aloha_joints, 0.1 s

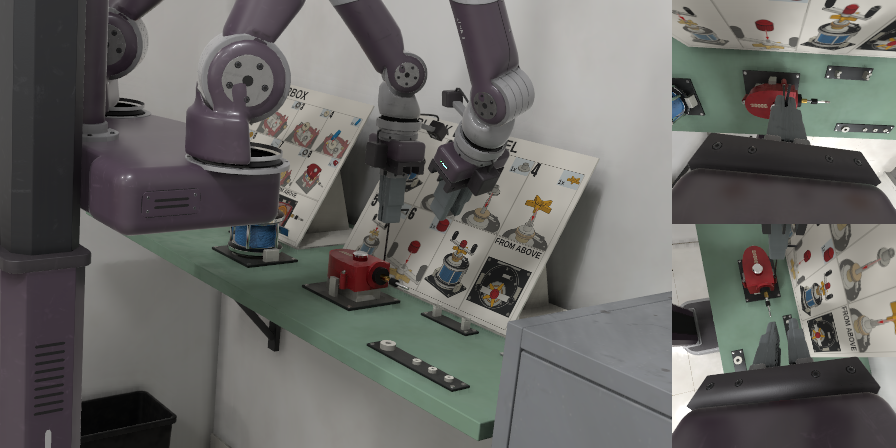R joints 26 21 26 111 59 45 12, 406 -210 190, 21 57 -79, 97 -6 22, 16. L joints -33 34 28 79 1 40 -155, 433 -54 138, -1 0 -100, -13 -99 0, 2. Torso joints 710. Base. Camera -615 -1272 511, 59 77 -24, 80 -59 8
[-0.574, 0.595, 0.484, 1.373, 0.009, 0.692, -2.708, 0.03, 0.459, 0.361, 0.453, 1.934, 1.034, 0.779, 0.205, 0.17, 0.710, 0.000, 0.000, 0.000]

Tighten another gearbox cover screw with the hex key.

[-0.574, 0.598, 0.484, 1.372, 0.008, 0.692, -2.690, 0.00, 0.459, 0.362, 0.453, 1.934, 1.034, 0.779, 0.206, 0.17, 0.710, 0.000, 0.000, 0.000]
